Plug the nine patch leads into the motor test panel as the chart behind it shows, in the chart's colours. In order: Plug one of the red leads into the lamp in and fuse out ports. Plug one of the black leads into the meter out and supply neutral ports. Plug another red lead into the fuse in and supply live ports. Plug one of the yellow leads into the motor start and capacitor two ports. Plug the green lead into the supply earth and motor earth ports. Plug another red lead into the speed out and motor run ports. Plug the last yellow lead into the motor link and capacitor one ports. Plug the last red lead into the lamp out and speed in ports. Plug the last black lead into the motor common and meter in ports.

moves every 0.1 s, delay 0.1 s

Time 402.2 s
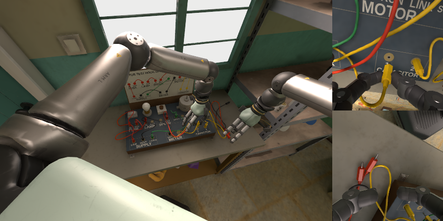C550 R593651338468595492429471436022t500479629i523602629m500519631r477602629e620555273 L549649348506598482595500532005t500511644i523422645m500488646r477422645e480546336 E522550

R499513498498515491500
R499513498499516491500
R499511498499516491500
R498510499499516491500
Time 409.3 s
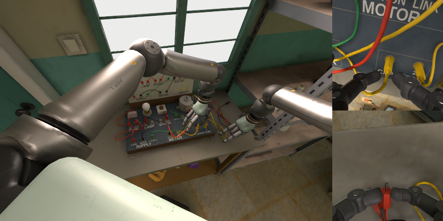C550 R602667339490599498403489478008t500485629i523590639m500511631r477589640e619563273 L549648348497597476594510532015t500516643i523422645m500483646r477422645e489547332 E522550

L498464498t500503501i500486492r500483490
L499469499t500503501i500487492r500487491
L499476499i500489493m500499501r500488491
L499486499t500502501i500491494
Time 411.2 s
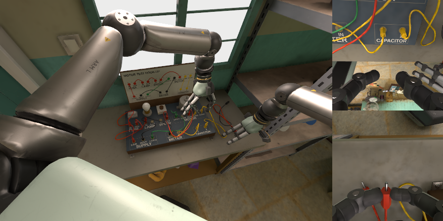C550 R602657333480598499407481468008t500485629i523593637m500510630r477593637e627559266 L551622351515593465598491517021t500520645i523400631m500481647r477398629e478534335 E522550

R486474498506487512500 L504475511495509483500
R482474502506488512500 L504476512495508483500
R479474507506488512500 L506480514496508482500
R479477510507488512500r500499501 L507488514497507483500
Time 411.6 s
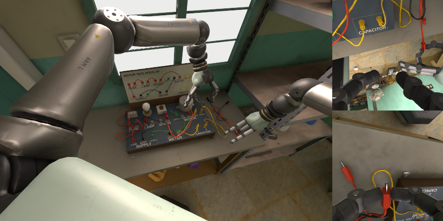C550 R594645334461592503421468447007t500485629i523597634m500510630r477593636e631556260 L554611357534582454593464504021t500520645i523400631m500481647r477398629e471534337 E522550

R479479512508488512500 L509499510497507483500
R478480513509488512500 L511506504498507481500
R478482513509489511500 L509509498498506481500
R479483514509490511500 L505508495499505483500
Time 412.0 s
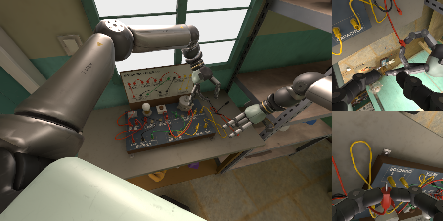C550 R586637339447584505436464432007t500485629i523597634m500510630r477593637e630555261 L559612360547571448582443498021t500520645i523400631m500481647r477398629e469539338 E522550

R479484515510490511500 L502505495499503489500
R480486513511490511500
R484489512511490511500
R486490511511491511500
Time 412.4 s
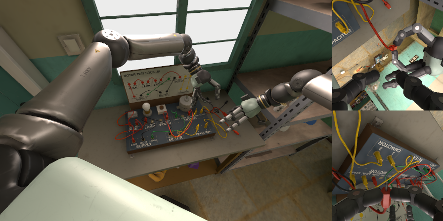C550 R577631346433574508453467418007t500485629i523597634m500510630r477592637e629557264 L560613359554564445574433495021t500520645i523400631m500481647r477398629e465546340 E522550

R486491510512491511500 L499499498
R487492509513492511500
R489494508513492510500
R492496505512493509500
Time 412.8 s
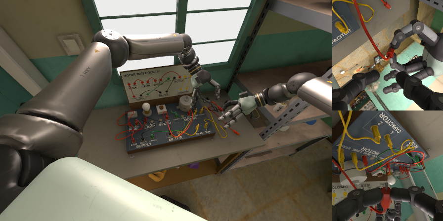C550 R571627351419558511472478407007t500485629i523597634m500510630r477592637e626561266 L560613359554564445574433495021t500520645i523400631m500481647r477398629e465546340 E522550

R495497502508496506500
R498498500
hold
hold
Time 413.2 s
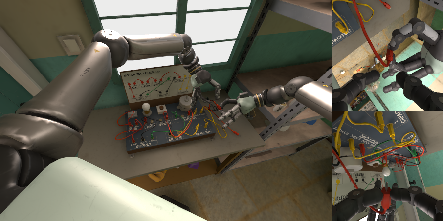C550 R570626352416553512476483404007t500485629i523597634m500510630r477592637e626562266 L560613359554564445574433495021t500520645i523400631m500481647r477398629e465546340 E522550

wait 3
R498499498
hold
R499499498
hold
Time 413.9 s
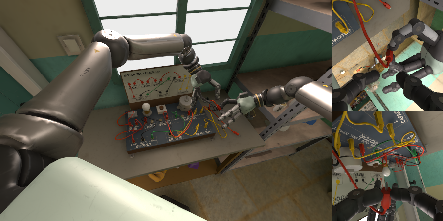C550 R570626352416553512476483404007t500485629i523597634m500510630r477592637e626562266 L560613359554564445574433495021t500520645i523400631m500481647r477398629e465546340 E522550

hold
L504506495501502497500
L509513491502503495500
L512516491501502496500
L512514494
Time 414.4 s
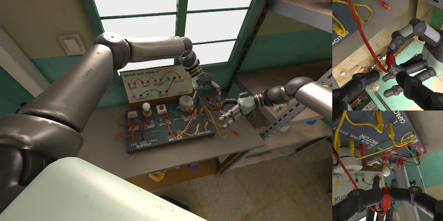C550 R570626352416553512476483404007t500485629i523597634m500510630r477592637e627562266 L562616357555562445572431493021t500520645i523400631m500481647r477398629e465548340 E522550

L510511495
L507508495
L503503497
hold
